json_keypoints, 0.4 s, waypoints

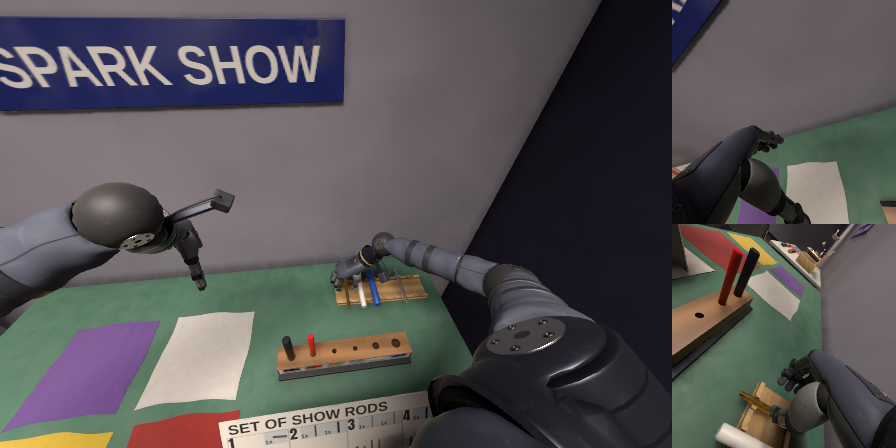R 499 -304 881, 2 2 -100, 44 90 3, 28, tips 15 25 124, 21 69 126, 4 68 125, -12 69 122, -28 71 109. L 517 48 1204, 0 0 -100, -100 0 0, 96, tips 15 12 123, 21 -106 124, 4 -106 125, -13 -107 122, -28 -104 102. Base. Head -30 40. Camera 124 -43 1552, 66 -39 -64, -50 -86 0
{"right": {"points": [495.8, -305.9, 1001.0, 488.0, -325.2, 880.4, 509.1, -282.1, 881.7], "thumb": [15.1, 25.3, 124.5], "index": [21.1, 68.7, 125.5], "middle": [4.4, 68.0, 125.2], "ring": [-12.3, 68.7, 121.7], "little": [-27.9, 70.9, 109.1]}, "left": {"points": [517.5, 47.6, 1323.9, 459.4, 47.6, 1203.9, 575.4, 47.6, 1203.8], "thumb": [15.1, 12.0, 123.1], "index": [21.1, -105.7, 124.2], "middle": [4.0, -106.2, 125.3], "ring": [-12.5, -106.9, 121.6], "little": [-28.1, -104.4, 102.2]}, "base": [0.0, 0.0, 0.000], "head": [-0.529, 0.699]}

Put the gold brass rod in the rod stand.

{"right": {"points": [498.0, -308.0, 944.2, 494.0, -332.7, 824.4, 513.9, -289.0, 824.4], "thumb": [15.0, 25.0, 124.4], "index": [21.1, 68.7, 125.6], "middle": [4.4, 67.9, 125.3], "ring": [-12.9, 69.1, 121.5], "little": [-27.9, 70.7, 109.1]}, "left": {"points": [517.6, 47.6, 1323.8, 459.5, 47.6, 1203.8, 575.5, 47.6, 1203.8]}}
